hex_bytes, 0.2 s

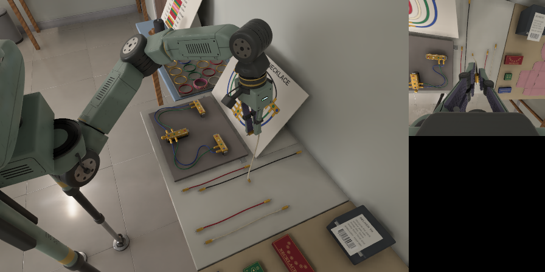R 130 513 461, 16 98 -9, 49 -16 -86, 7. Base. Camera 1593, -1 77 64, 100 2 0

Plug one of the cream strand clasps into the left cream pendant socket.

88D67F68A7DD83B6B5FEF800800800
